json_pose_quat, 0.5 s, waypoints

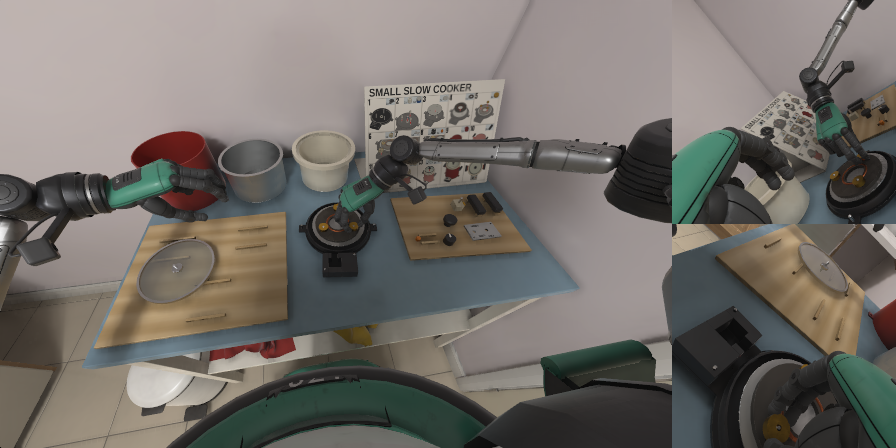R 452 -121 50, 0 -1 -100, -8 100 -1, 17, tips 15 32 124, 25 63 125, 6 63 125, -10 40 61, -21 40 56. L 426 175 198, 20 -55 -81, -27 77 -58, 46, tips 15 -16 125, 24 -77 125, 6 -77 125, -10 -40 66, -21 -39 60. Base. Head -9 48. Camera 102 -12 512, 61 -10 -79, -16 -99 1
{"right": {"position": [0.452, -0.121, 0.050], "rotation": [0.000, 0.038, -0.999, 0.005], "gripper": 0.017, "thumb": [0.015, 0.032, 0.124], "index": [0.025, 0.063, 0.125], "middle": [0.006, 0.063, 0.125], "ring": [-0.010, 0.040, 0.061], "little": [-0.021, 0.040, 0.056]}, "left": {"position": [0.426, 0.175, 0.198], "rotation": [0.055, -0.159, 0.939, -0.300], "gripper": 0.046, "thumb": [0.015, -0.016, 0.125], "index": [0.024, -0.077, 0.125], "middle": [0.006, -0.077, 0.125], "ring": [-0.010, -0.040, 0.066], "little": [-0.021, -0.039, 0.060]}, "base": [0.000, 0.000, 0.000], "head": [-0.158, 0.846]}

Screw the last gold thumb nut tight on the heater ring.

{"right": {"position": [0.449, -0.123, 0.049], "rotation": [0.003, -0.300, -0.954, 0.005], "gripper": 0.002, "thumb": [0.017, 0.044, 0.121], "index": [0.023, 0.055, 0.123], "middle": [0.006, 0.055, 0.122], "ring": [-0.010, 0.041, 0.057], "little": [-0.021, 0.041, 0.052]}, "left": {"position": [0.426, 0.175, 0.197], "middle": [0.006, -0.076, 0.125]}}
